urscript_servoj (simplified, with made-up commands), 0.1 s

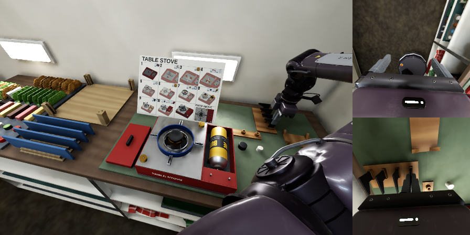R joints 24 117 -55 80 -66 28 28, 236 -698 70, 0 0 -100, -66 75 0, 3. L joints 8 130 -13 117 -68 34 -19, 354 446 163, 0 0 -100, 71 -71 -1, 110. Torso joints 622. Base. Head -36 43. Camera 120 -51 538, 59 -43 -68, -59 -81 0
right: servoj([0.4275, 2.0396, -0.9622, 1.4042, -1.1509, 0.4955, 0.4832])
right: rq_move(248)
left: servoj([0.1337, 2.2732, -0.2193, 2.0364, -1.1810, 0.5903, -0.3276])
left: rq_move(0)
set_torso([0.622])
set_base([0.000, 0.000, 0.0000])
set_head([-0.6267, 0.7506])

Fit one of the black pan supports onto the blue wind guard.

right: servoj([0.4144, 2.0694, -0.9238, 1.4020, -1.1901, 0.5223, 0.4660])
right: rq_move(255)
set_base([0.000, 0.000, -0.0003])
